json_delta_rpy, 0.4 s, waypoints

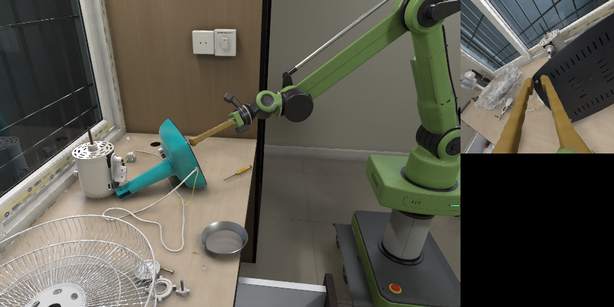R 370 -873 181, 51 -80 -31, -83 -36 -42, 16. Camera 1252 -644 606, -88 -12 -46, -13 99 0

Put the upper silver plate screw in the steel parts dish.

{"arm": {"position": {"x": 2.9, "y": -3.3, "z": -2.2}, "rotation": {"roll": -0.6, "pitch": 0.6, "yaw": 0.0}}}
